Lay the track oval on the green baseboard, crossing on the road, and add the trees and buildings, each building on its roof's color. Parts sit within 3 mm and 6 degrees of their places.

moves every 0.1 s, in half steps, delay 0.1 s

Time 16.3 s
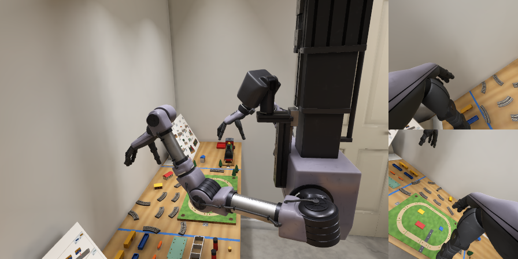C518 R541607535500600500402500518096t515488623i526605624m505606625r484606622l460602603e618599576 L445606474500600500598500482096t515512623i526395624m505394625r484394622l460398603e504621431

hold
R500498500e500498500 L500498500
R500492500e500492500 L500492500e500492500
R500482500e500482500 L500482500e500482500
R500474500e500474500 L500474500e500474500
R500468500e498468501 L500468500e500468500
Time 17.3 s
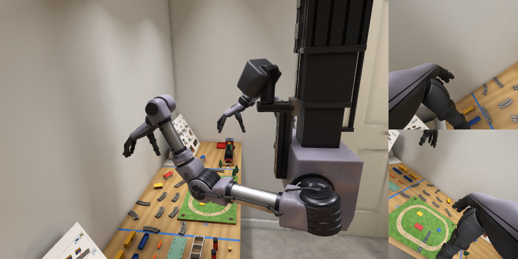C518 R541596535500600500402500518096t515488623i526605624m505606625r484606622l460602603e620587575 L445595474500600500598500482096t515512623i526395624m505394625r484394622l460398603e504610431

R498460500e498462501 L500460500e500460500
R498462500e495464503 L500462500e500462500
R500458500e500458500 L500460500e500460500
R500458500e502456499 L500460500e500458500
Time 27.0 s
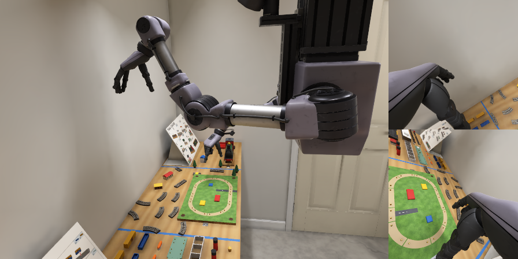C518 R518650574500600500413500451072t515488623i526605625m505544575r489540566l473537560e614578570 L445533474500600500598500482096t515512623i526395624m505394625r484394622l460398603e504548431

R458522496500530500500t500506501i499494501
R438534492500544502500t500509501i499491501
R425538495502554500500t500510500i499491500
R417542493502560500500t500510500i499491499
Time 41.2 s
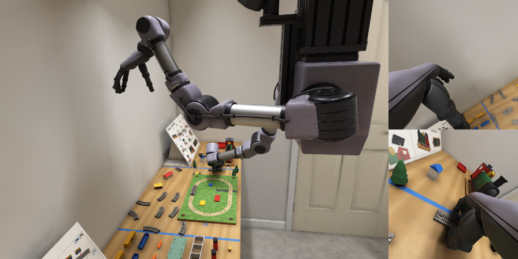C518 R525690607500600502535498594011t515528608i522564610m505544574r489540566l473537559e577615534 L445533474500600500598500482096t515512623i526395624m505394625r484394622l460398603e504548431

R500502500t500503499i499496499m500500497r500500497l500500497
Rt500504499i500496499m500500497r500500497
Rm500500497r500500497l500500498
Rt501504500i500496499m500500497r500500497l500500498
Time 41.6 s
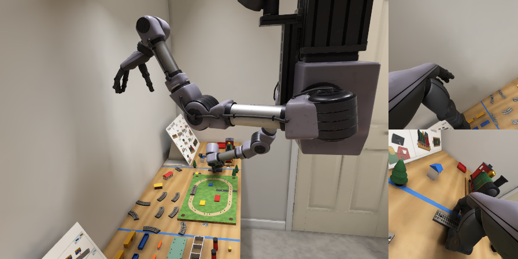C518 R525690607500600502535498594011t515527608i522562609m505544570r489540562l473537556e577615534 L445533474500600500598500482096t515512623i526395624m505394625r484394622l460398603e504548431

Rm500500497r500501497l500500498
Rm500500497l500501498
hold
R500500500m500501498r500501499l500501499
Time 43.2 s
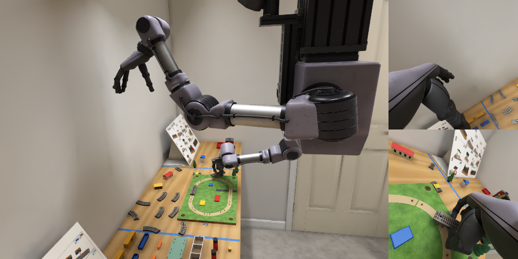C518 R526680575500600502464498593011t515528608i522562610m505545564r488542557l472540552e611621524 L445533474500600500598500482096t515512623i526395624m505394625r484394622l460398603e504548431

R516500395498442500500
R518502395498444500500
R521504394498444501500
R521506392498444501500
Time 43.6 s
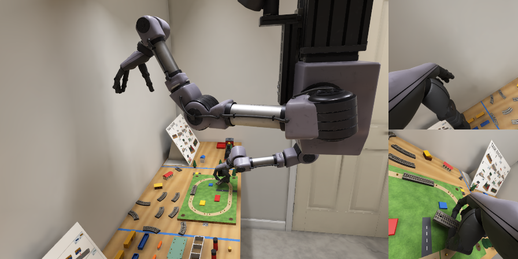C518 R530679552500600502429499570011t515528608i522562610m505545564r488542557l472540552e625621514 L445533474500600500598500482096t515512623i526395624m505394625r484394622l460398603e504548431

R521506392498446500500
R521510402498454500500
R519512420498462501500
R513514444498472501500
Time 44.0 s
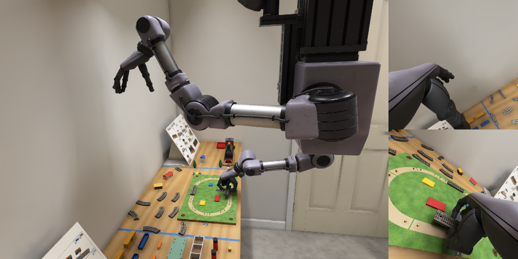C518 R535681531499600502408499540011t515528608i522562610m505545564r488542557l472540552e633620498 L445533474500600500598500482096t515512623i526395624m505394625r484394622l460398603e504548431

R508514465498484500500
R504508482498492500500
hold
hold
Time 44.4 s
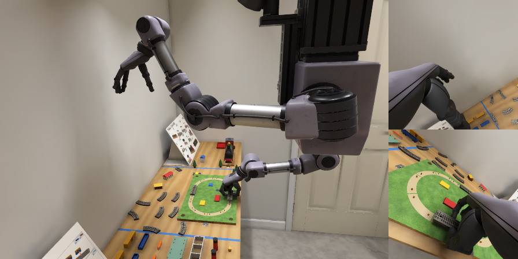C518 R536683524499600501404499529011t515528608i522562610m505545564r488542557l472540552e635619492 L445533474500600500598500482096t515512623i526395624m505394625r484394622l460398603e504548431

R498500501
R498502501t500503500i500495498
R498508501
R498512501501500502500
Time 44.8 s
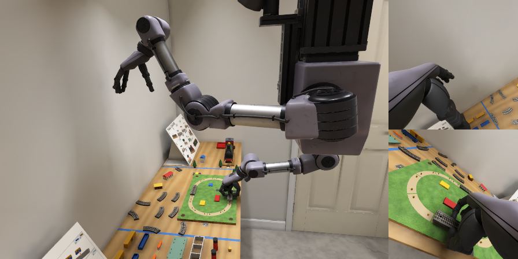C518 R536683524499600501404499529011t515527608i522561610m505545564r488542557l472540552e635619492 L445533474500600500598500482096t515512623i526395624m505394625r484394622l460398603e504548431

R500512502
R500510500
R500510500
R500510500
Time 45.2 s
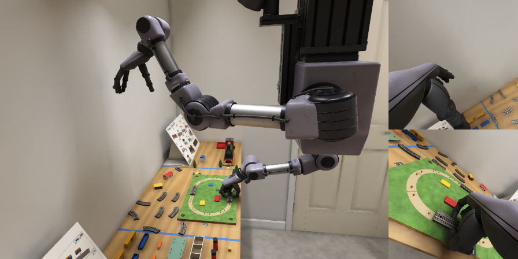C518 R536686524498600501404498529011t515527609i522561610m505545564r488542557l472540552e635619492 L445533474500600500598500482096t515512623i526395624m505394625r484394622l460398603e504548431

hold
hold
Rt501503499i500497498
Rt500501500i500499500
Rt500499500i500501500
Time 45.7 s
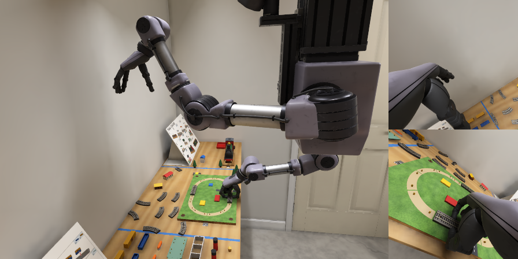C518 R536686524498600501404498529011t515527608i522561610m505545564r488542557l472540552e635619492 L445533474500600500598500482096t515512623i526395624m505394625r484394622l460398603e504548431

hold
Rt500498500i500501500
R500500500i500501500
Rt500496500i500503500
R500498500t500493501i501509500m500499503r500499502l500499502
R500488500i501508500m500499505r500499505l500499504
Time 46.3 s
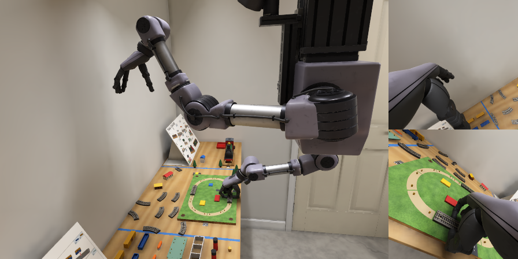C518 R536687524498600501404498529015t515524608i522563610m505545564r488542557l472540552e634619492 L445533474500600500598500482096t515512623i526395624m505394625r484394622l460398603e504548431

R498476501t501499500i501504500m500500506r500498506l500499505
R481464504t501502500m500500506r500499505l500499504
R455456506500498500500t501503500r500499503l500499503
R424460509t500502500m500500503r500500502
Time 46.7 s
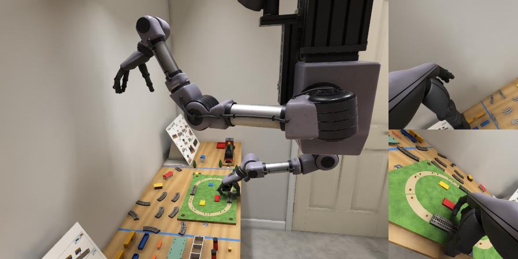C518 R534682525498600501404498529022t515520609i523571610m505544571r489540564l473538557e634619492 L445533474500600500598500482096t515512623i526395624m505394625r484394622l460398603e504548431

R405472513l500500501
R392482514m500500501
R392488516499498498500
R392494516
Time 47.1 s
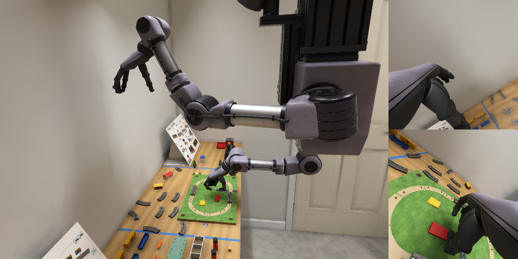C518 R515675527498600501404498529020t516522609i523570610m505544574r489540566l473538559e616626495 L445533474500600500598500482096t515512623i526395624m505394625r484394622l460398603e504548431

R389498517
R392502514500498500500
R392504516
R394506516500498500500
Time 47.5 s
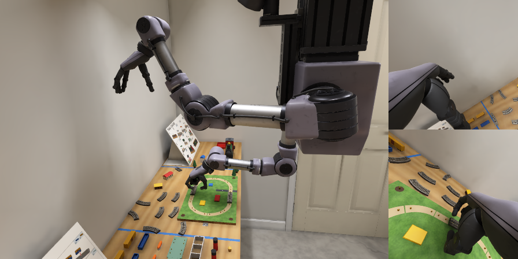C518 R491675531500600500404499527020t515522609i523570610m505544574r489540566l473538559e591628498 L445533474500600500598500482096t515512623i526395624m505394625r484394622l460398603e504548431

R394510514
R405514513
R422516511500500500500
R447518508
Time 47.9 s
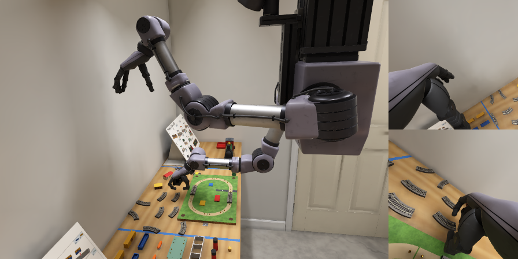C518 R469677534500600500403500526020t515522609i523570610m505544574r489540566l473538559e568623501 L445533474500600500598500482096t515512623i526395624m505394625r484394622l460398603e504548431

R468516505
R487510501
hold
hold
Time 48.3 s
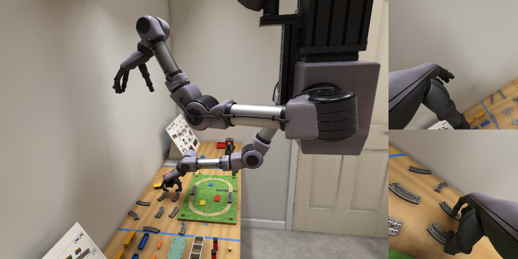C518 R461680535500600500403500526020t515522609i523570610m505544574r489540566l473538559e559619503 L445533474500600500598500482096t515512623i526395624m505394625r484394622l460398603e504548431

R502502500
R502506500
R502526500
R502544500502500500500
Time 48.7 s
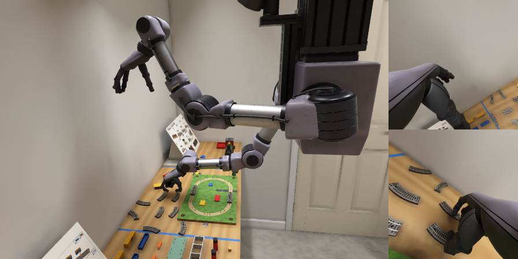C518 R461680535500600500403500526020t515522609i523570610m505544574r489540566l473538559e559619502 L445533474500600500598500482096t515512623i526395624m505394625r484394622l460398603e504548431

R502540500
R502524500
R500510500
R503510497
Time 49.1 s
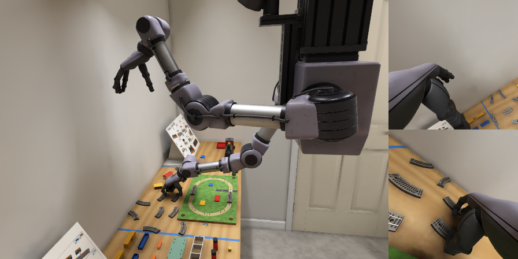C518 R461687536500600501403500526020t516522608i523570610m505544574r489540566l473538559e558618503 L445533474500600500598500482096t515512623i526395624m505394625r484394622l460398603e504548431

R500508492
R497508487
R495508478
R492508472t501500502
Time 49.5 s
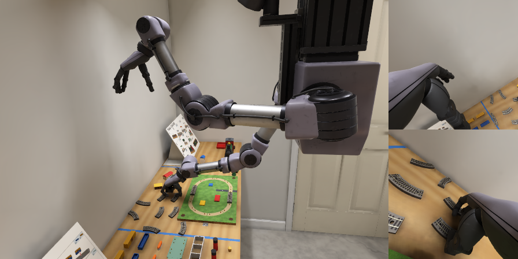C518 R460687535500600501403500526020t515522607i523570610m505544574r489540566l473538559e557618502 L445533474500600500598500482096t515512623i526395624m505394625r484394622l460398603e504548431

R490508465t501500503
R488508462
R490510465t502499503
R491510467
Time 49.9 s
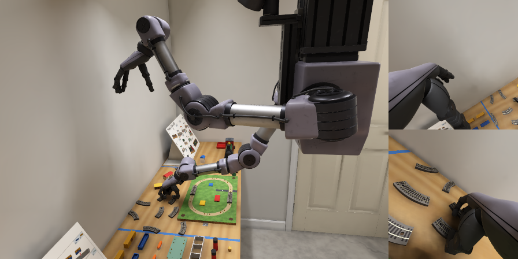C518 R457687529500600501403500526019t514523608i523570610m505544574r489540566l473538559e555617498 L445533474500600500598500482096t515512623i526395624m505394625r484394622l460398603e504548431

R496510474
R500510482
R503510488
Rt502498503
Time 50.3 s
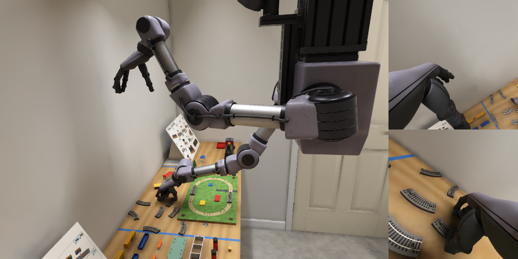C518 R455687524500600501403500526019t515523608i523570610m505544574r489540566l473538559e553616496 L445533474500600500598500482096t515512623i526395624m505394625r484394622l460398603e504548431

R505500497
R509490498t501497502
R519482496500504500500t500497501
R525478498500508502500t499499499
